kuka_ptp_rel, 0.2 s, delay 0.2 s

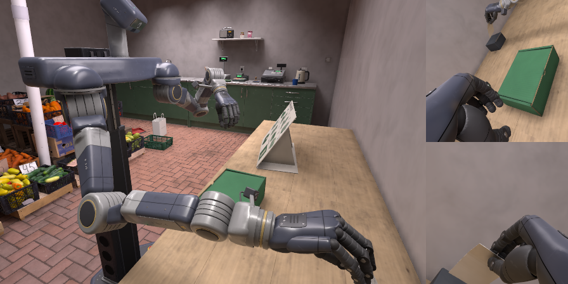R joints 34 50 -34 60 55 -16 -30, 778 -325 202, 79 3 -62, 61 6 79, 0, tips 15 41 123, 21 53 125, 4 53 125, -12 50 121, -28 49 110. L joints 84 68 -57 130 96 -81 -3, 356 201 241, 13 -13 -98, -70 70 -18, 30, tips 15 -24 124, 21 -70 125, 4 -69 125, -13 -70 122, -28 -72 110. Torso joints 559. Base. Camera 679 -666 503, -37 86 -34, 92 40 1

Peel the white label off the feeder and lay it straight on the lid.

R: PTP_REL {A1 4.82, A2 -2.95, A3 -1.20, A4 10.75, A5 -0.34, A6 -11.68, A7 0.87}
L: PTP_REL {A1 -0.05, A2 0.00, A3 -0.05, A4 -0.06, A5 -0.04, A6 0.02, A7 -0.02}
L: GRIP(30.0)
